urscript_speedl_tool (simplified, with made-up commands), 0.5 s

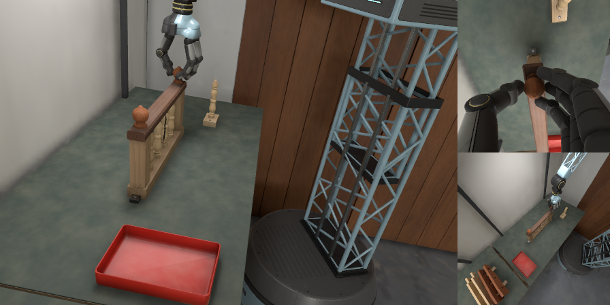R -119 335 1098, 0 100 0, 96 0 -29, 34, tips 0 -28 176, 30 14 175, 0 29 179, -30 14 175. Camera 571, 6 49 87, 99 -13 0

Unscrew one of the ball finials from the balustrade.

speedl(in_tool([0.001, 0.000, 0.000, 0.00, 0.00, 0.00]), a=5)
rq_move(173)
set_thumb([0.000, -0.021, 0.000])
set_index([0.000, 0.033, 0.004])
set_middle([0.000, 0.015, 0.000])
set_ring([0.000, 0.033, 0.004])
